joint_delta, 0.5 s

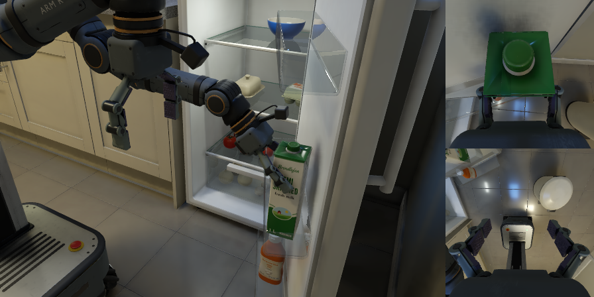R joints 60 -23 54 -13 -115 15, 618 -18 842, 0 0 -100, 0 -100 0, 106. L joints 41 2 44 -3 -39 6, 772 255 650, 71 7 -70, 9 -100 -1, 66. Torso joints 553. Camera 939 -383 1084, -41 77 -49, 88 48 2

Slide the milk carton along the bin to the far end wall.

R500500500501500500500 L566457385432545560491
